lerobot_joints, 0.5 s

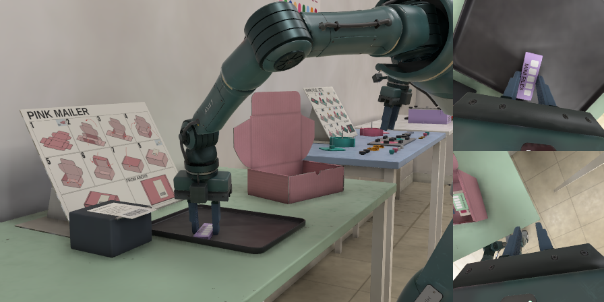R joints 113 79 -120 129 79 -73 51, 379 -318 183, 21 0 -98, 0 -100 -1, 30. L joints 77 81 -111 96 93 -48 -44, 383 440 19, 12 -17 -98, -83 -56 0, 33. Torso joints 416. Base. Camera -392 1144 326, 70 -70 -14, -70 -71 -1
{"right_j1.pos": 112.9, "right_j2.pos": 78.8, "right_j3.pos": -120.2, "right_j4.pos": 128.9, "right_j5.pos": 79.0, "right_j6.pos": -73.2, "right_j7.pos": 51.2, "right_grip.pos": 27, "left_j1.pos": 76.8, "left_j2.pos": 81.0, "left_j3.pos": -110.6, "left_j4.pos": 96.3, "left_j5.pos": 93.2, "left_j6.pos": -47.8, "left_j7.pos": -44.4, "left_grip.pos": 30, "t1.pos": 415.6, "forward.pos": 0.0, "left.pos": 0.0, "turn_left.pos": 0.0}

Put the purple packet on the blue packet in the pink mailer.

{"right_j1.pos": 112.9, "right_j2.pos": 78.8, "right_j3.pos": -120.2, "right_j4.pos": 128.9, "right_j5.pos": 79.0, "right_j6.pos": -73.2, "right_j7.pos": 51.2, "right_grip.pos": 27, "left_j1.pos": 77.2, "left_j2.pos": 81.4, "left_j3.pos": -110.1, "left_j4.pos": 96.7, "left_j5.pos": 93.3, "left_j6.pos": -48.7, "left_j7.pos": -44.4, "left_grip.pos": 24, "t1.pos": 415.6, "forward.pos": 0.0, "left.pos": 0.0, "turn_left.pos": 0.0}
